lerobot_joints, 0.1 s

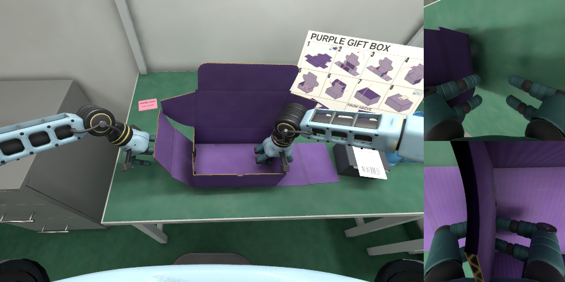R joints 72 45 -105 96 -107 64 145, 447 -196 14, 2 0 -100, -4 100 0, 0, tips 19 -6 108, 19 7 108, -19 4 106, -19 -10 106. L joints 65 61 -92 105 -85 50 128, 428 168 69, 2 -48 -88, -3 88 -48, 38, tips 19 27 112, 19 -27 111, -19 -27 111, -19 27 111. Torso joints 754. Base. Head 0 57. Camera 119 4 641, 54 0 -84, 0 -100 0
{"right_j1.pos": 72.3, "right_j2.pos": 44.7, "right_j3.pos": -104.8, "right_j4.pos": 95.7, "right_j5.pos": -107.5, "right_j6.pos": 64.1, "right_j7.pos": 144.5, "right_grip.pos": 0, "right_thumb_x.pos": 18.6, "right_thumb_y.pos": -6.4, "right_thumb_z.pos": 107.8, "right_index_x.pos": 18.6, "right_index_y.pos": 7.4, "right_index_z.pos": 107.9, "right_middle_x.pos": -18.6, "right_middle_y.pos": 4.3, "right_middle_z.pos": 105.6, "right_ring_x.pos": -18.6, "right_ring_y.pos": -10.0, "right_ring_z.pos": 106.0, "left_j1.pos": 64.6, "left_j2.pos": 60.9, "left_j3.pos": -91.7, "left_j4.pos": 104.9, "left_j5.pos": -85.5, "left_j6.pos": 50.2, "left_j7.pos": 127.8, "left_grip.pos": 34, "left_thumb_x.pos": 19.0, "left_thumb_y.pos": 26.9, "left_thumb_z.pos": 111.7, "left_index_x.pos": 18.6, "left_index_y.pos": -26.9, "left_index_z.pos": 111.2, "left_middle_x.pos": -18.6, "left_middle_y.pos": -27.0, "left_middle_z.pos": 111.5, "left_ring_x.pos": -18.6, "left_ring_y.pos": 26.6, "left_ring_z.pos": 111.2, "t1.pos": 754.0, "forward.pos": 0.0, "left.pos": 0.0, "turn_left.pos": 0.0, "pan.pos": 0.1, "tilt.pos": 57.1}

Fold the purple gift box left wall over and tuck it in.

{"right_j1.pos": 71.7, "right_j2.pos": 43.8, "right_j3.pos": -104.9, "right_j4.pos": 93.9, "right_j5.pos": -106.5, "right_j6.pos": 64.0, "right_j7.pos": 143.4, "right_grip.pos": 0, "right_thumb_x.pos": 18.6, "right_thumb_y.pos": -2.9, "right_thumb_z.pos": 105.3, "right_index_x.pos": 18.6, "right_index_y.pos": 0.9, "right_index_z.pos": 103.8, "right_middle_x.pos": -18.6, "right_middle_y.pos": 1.4, "right_middle_z.pos": 105.0, "right_ring_x.pos": -18.6, "right_ring_y.pos": -6.1, "right_ring_z.pos": 104.4, "left_j1.pos": 68.4, "left_j2.pos": 54.9, "left_j3.pos": -91.0, "left_j4.pos": 108.3, "left_j5.pos": -90.3, "left_j6.pos": 53.4, "left_j7.pos": 140.1, "left_grip.pos": 33, "left_thumb_x.pos": 19.0, "left_thumb_y.pos": 26.6, "left_thumb_z.pos": 111.8, "left_index_x.pos": 18.6, "left_index_y.pos": -27.4, "left_index_z.pos": 111.2, "left_middle_x.pos": -18.6, "left_middle_y.pos": -27.2, "left_middle_z.pos": 111.7, "left_ring_x.pos": -18.6, "left_ring_y.pos": 26.9, "left_ring_z.pos": 111.3, "t1.pos": 753.3, "forward.pos": -0.1, "left.pos": -0.1, "turn_left.pos": 0.0, "pan.pos": 0.1, "tilt.pos": 57.0}
